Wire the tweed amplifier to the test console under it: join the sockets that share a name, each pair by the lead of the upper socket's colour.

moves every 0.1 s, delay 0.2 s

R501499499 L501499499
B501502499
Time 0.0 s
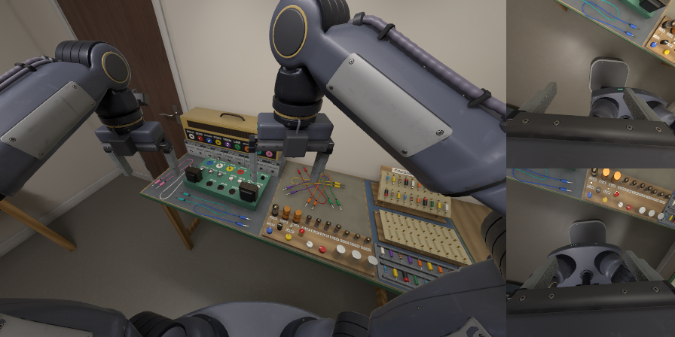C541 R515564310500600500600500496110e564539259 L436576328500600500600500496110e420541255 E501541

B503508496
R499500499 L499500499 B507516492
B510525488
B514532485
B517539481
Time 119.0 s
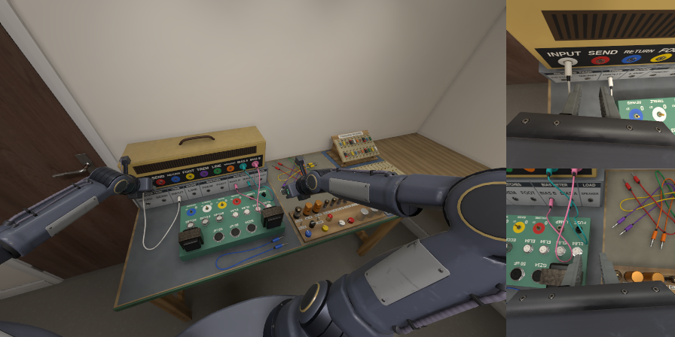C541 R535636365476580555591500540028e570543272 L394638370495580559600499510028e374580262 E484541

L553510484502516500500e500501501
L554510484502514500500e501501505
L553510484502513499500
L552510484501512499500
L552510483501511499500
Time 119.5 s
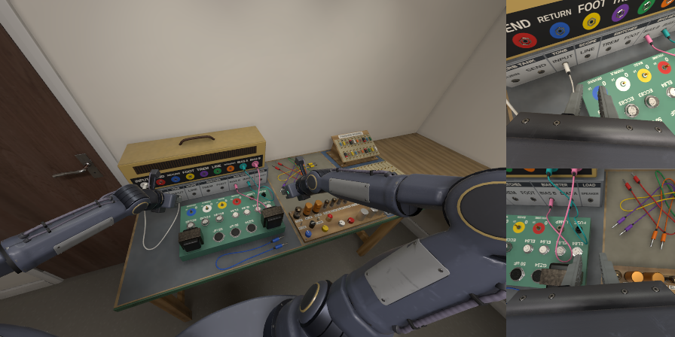C541 R535636365475580555592500540028e571543272 L423645361513577562598500479024e374580261 E484541

L552510483501511499500e505504518
L552510483502512500500e505508521
L553511483502512500500e507509525
L552511483501512499500
L551510483501511499500
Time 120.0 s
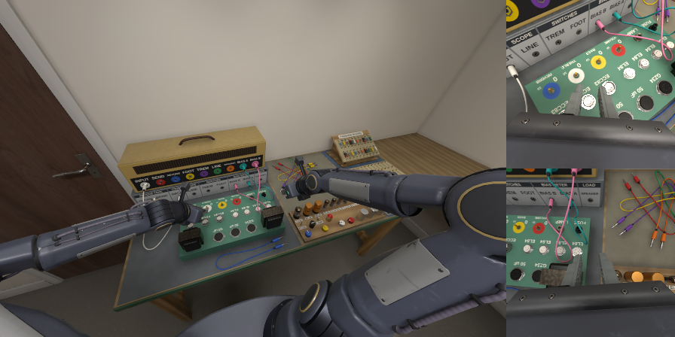C541 R535636365476580555592500540028e570543272 L451651352527576560591500458024e377581270 E484541

L553510482501512499500
L552510483501512499500
L552511482501512499500e518520535
L552510482502511499500
L553510482502511498500
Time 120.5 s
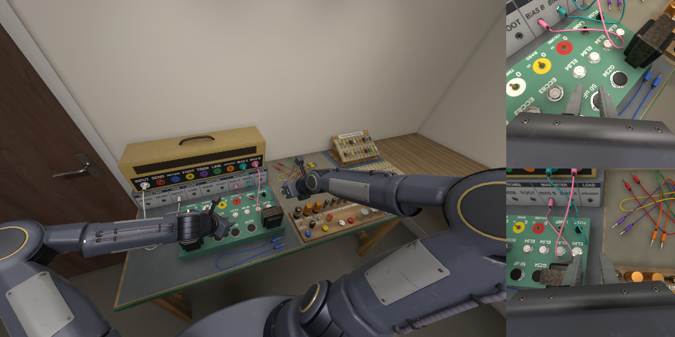C541 R535636365476580555592500540028e570543272 L480657343541574553580500439024e384586286 E484541

L553510482501512498500
L551510483501512499500
L550510483501511499500
L547511483501510499500
L542512484501510499500
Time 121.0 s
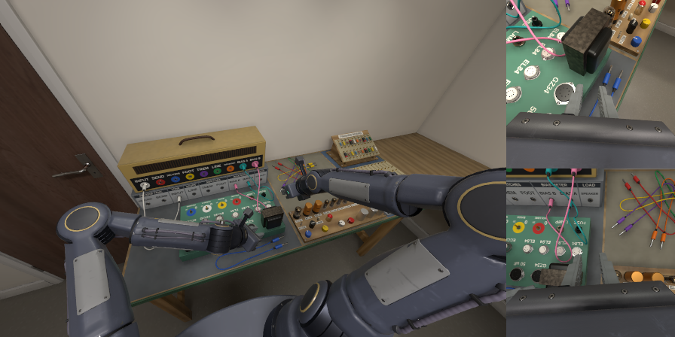C541 R535636364476580555592500540028e570543272 L508663333553572545564500423024e400597304 E484541

L528513489501507499500
L513513494
L504508497500501499500
hold
hold
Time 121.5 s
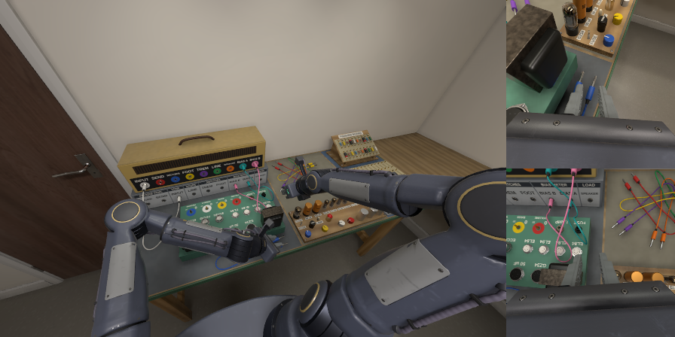C541 R535636364475580555592501540028e570543272 L524670327559570539555500416024e415606314 E484541

hold
hold
L499499499
L498499499
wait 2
L500499499
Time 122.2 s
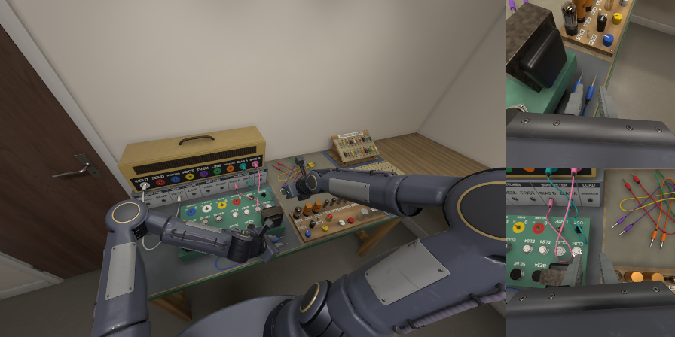C541 R535636364475580555592501540028e570543272 L524670327560570539555500416024e414606314 E484541

hold
L500501499
L502509500
L505517501500501500500
L504522501
L502524500
L500520499
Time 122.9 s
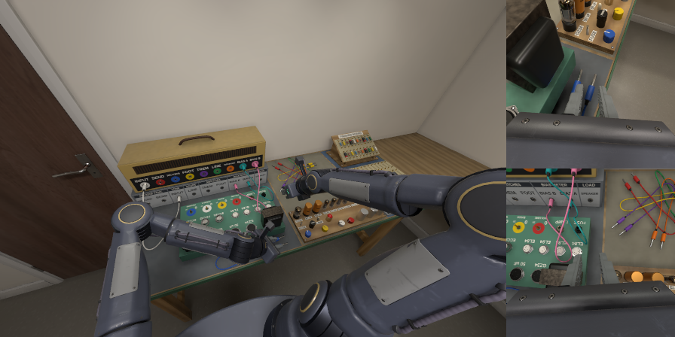C541 R535636364475580555592501540028e570543272 L525675328560570538554500416024e415610315 E484541

L500513499
hold
L499501499
L499500499500500500476
hold
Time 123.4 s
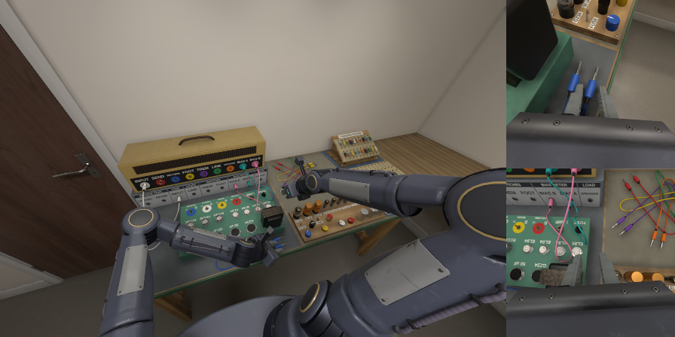C541 R535636364475580555592501540028e570543272 L525683328560570538554500416024e416618316 E484541

hold
hold
hold
hold
hold
hold
